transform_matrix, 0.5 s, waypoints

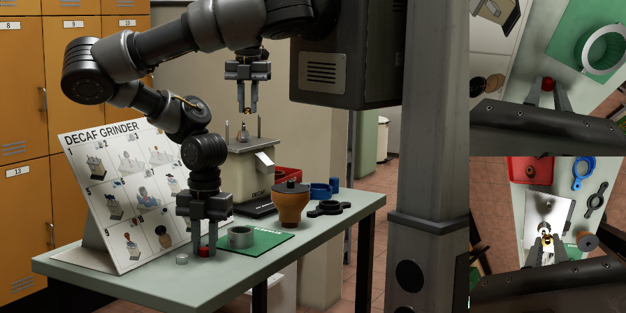R 515 -52 259, -1 0 -100, -83 -56 0, 21. L 281 267 15, 0 0 -100, -85 -53 0, 24. Base. Camera -814 1095 510, 75 -62 -21, -64 -77 0
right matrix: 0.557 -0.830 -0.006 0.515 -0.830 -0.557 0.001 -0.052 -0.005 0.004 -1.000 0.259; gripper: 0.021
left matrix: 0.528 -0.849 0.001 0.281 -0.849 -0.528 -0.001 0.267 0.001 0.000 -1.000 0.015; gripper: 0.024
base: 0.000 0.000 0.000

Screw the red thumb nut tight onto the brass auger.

right matrix: 0.528 -0.849 -0.006 0.523 -0.849 -0.528 0.002 -0.044 -0.005 0.005 -1.000 0.246; gripper: 0.015
left matrix: 0.529 -0.849 0.001 0.281 -0.849 -0.529 0.000 0.266 0.001 0.000 -1.000 0.016; gripper: 0.014
